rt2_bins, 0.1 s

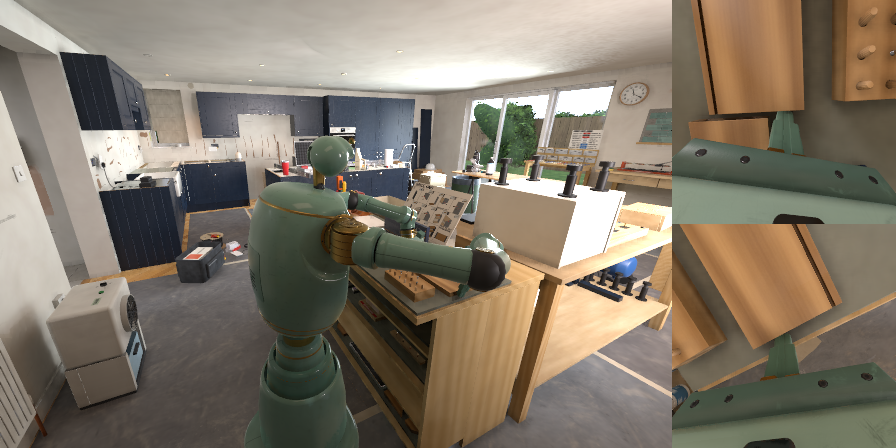R 523 -256 880, 0 30 -95, 96 -28 -9, 0. L 509 -10 880, 0 -31 -95, -96 27 -9, 0. Base. Camera -234 -849 1431, 40 86 -32, 91 -42 -1

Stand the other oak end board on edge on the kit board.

0 128 128 133 128 128 128 255 128 128 134 128 128 128 255 128 128 128
